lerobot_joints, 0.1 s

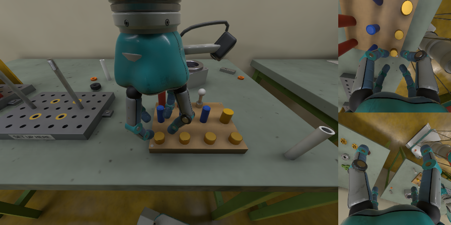R joints 95 104 -57 110 120 -115 -54, 312 -440 1196, 0 -1 -100, 0 100 -1, 126, tips 0 -73 123, 72 0 123, 0 72 123, -72 0 123. L joints 75 36 -75 130 -102 91 6, 278 84 893, 0 -1 -100, -22 -98 1, 36, tips 0 25 123, 25 0 123, 0 -25 123, -25 0 123. Torso joints 430. Base. Camera 157 26 1031, 71 23 -66, 31 -95 0
{"right_j1.pos": 94.9, "right_j2.pos": 104.0, "right_j3.pos": -57.3, "right_j4.pos": 109.7, "right_j5.pos": 120.2, "right_j6.pos": -115.0, "right_j7.pos": -54.4, "right_grip.pos": 100, "right_thumb_x.pos": 0.0, "right_thumb_y.pos": -72.6, "right_thumb_z.pos": 123.2, "right_index_x.pos": 72.4, "right_index_y.pos": 0.0, "right_index_z.pos": 123.3, "right_middle_x.pos": 0.0, "right_middle_y.pos": 72.4, "right_middle_z.pos": 123.3, "right_ring_x.pos": -72.4, "right_ring_y.pos": 0.0, "right_ring_z.pos": 123.3, "left_j1.pos": 74.9, "left_j2.pos": 35.6, "left_j3.pos": -74.6, "left_j4.pos": 130.4, "left_j5.pos": -101.9, "left_j6.pos": 90.9, "left_j7.pos": 5.7, "left_grip.pos": 29, "left_thumb_x.pos": 0.0, "left_thumb_y.pos": 24.9, "left_thumb_z.pos": 123.1, "left_index_x.pos": 25.0, "left_index_y.pos": 0.0, "left_index_z.pos": 123.2, "left_middle_x.pos": 0.0, "left_middle_y.pos": -24.9, "left_middle_z.pos": 123.2, "left_ring_x.pos": -24.9, "left_ring_y.pos": 0.0, "left_ring_z.pos": 123.2, "t1.pos": 430.5, "forward.pos": 0.0, "left.pos": 0.0, "turn_left.pos": 0.0}

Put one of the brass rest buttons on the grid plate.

{"right_j1.pos": 94.9, "right_j2.pos": 104.0, "right_j3.pos": -57.3, "right_j4.pos": 109.7, "right_j5.pos": 120.2, "right_j6.pos": -115.0, "right_j7.pos": -54.3, "right_grip.pos": 100, "right_thumb_x.pos": 0.0, "right_thumb_y.pos": -72.5, "right_thumb_z.pos": 123.2, "right_index_x.pos": 72.3, "right_index_y.pos": 0.0, "right_index_z.pos": 123.3, "right_middle_x.pos": 0.0, "right_middle_y.pos": 72.3, "right_middle_z.pos": 123.3, "right_ring_x.pos": -72.3, "right_ring_y.pos": 0.0, "right_ring_z.pos": 123.3, "left_j1.pos": 73.4, "left_j2.pos": 35.5, "left_j3.pos": -76.1, "left_j4.pos": 129.9, "left_j5.pos": -104.2, "left_j6.pos": 90.1, "left_j7.pos": 5.1, "left_grip.pos": 29, "left_thumb_x.pos": 0.0, "left_thumb_y.pos": 25.0, "left_thumb_z.pos": 123.1, "left_index_x.pos": 25.3, "left_index_y.pos": 0.0, "left_index_z.pos": 123.3, "left_middle_x.pos": 0.0, "left_middle_y.pos": -25.3, "left_middle_z.pos": 123.3, "left_ring_x.pos": -25.2, "left_ring_y.pos": 0.0, "left_ring_z.pos": 123.3, "t1.pos": 430.4, "forward.pos": 0.0, "left.pos": 0.0, "turn_left.pos": 0.0}
